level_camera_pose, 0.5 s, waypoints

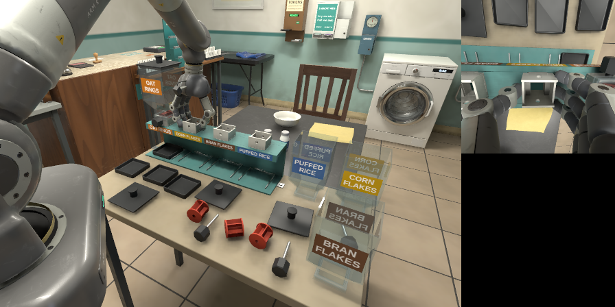R -132 349 871, -7 100 4, -87 -8 49, 53, tips 0 -38 176, 30 37 178, 0 38 178, -30 37 178. Base. Camera 512, 0 48 88, 100 0 0
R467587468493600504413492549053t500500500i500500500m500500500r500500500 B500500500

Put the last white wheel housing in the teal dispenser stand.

R467587468493600504413492549068t500491500i500507500m500506500r500507500 B501500500
